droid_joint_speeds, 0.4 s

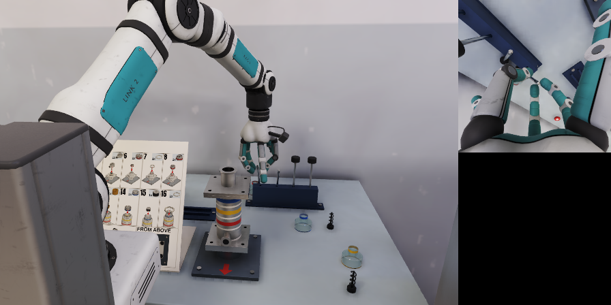R joints 25 40 80 0 60 -106, 630 -263 131, 0 0 -100, 15 99 0, 22, tips 0 -18 147, 113 -37 129, 11 15 147, -12 16 146, -111 -36 131. Torso joints 688. Base. Camera -326 -287 520, 94 11 -34, 11 -99 -1

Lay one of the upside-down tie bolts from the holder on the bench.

[0.00, 0.00, 0.00, 0.00, 0.00, 0.00, 0.95, 0.000, 0.016, 0.000, 0.000, 0.000, 0.000, -0.008, -0.011, 0.001, 0.008, -0.012, 0.001, 0.000, 0.000, 0.000, 0.000, 0.000, 0.000, 0.000]
